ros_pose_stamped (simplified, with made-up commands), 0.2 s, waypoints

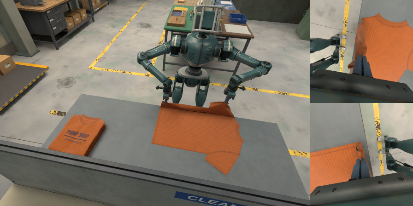R 402 -224 887, -2 0 -100, -100 1 2, 2. L 416 251 1000, -1 -1 -100, 100 -2 -1, 3. Base. Camera 1468 -164 1906, -71 -10 -70, -17 98 3
right_pose: {position: {x: 0.4023, y: -0.2243, z: 0.8873}, orientation: {x: 0.704, y: -0.710, z: -0.009, w: 0.006}}
right_gripper: {position: 0.0025}
left_pose: {position: {x: 0.4160, y: 0.2508, z: 1.0001}, orientation: {x: 0.715, y: 0.699, z: -0.006, w: 0.000}}
left_gripper: {position: 0.0028}
base: {forward: 0.0000, left: 0.0000, turn_left: 0.000}

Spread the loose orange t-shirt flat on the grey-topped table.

right_pose: {position: {x: 0.4076, y: -0.2243, z: 0.8832}, orientation: {x: 0.704, y: -0.710, z: -0.018, w: 0.015}}
right_gripper: {position: 0.0004}
left_pose: {position: {x: 0.4320, y: 0.2508, z: 0.9890}, orientation: {x: 0.715, y: 0.699, z: -0.005, w: 0.001}}
left_gripper: {position: 0.0041}
base: {forward: 0.0003, left: 0.0000, turn_left: 0.000}
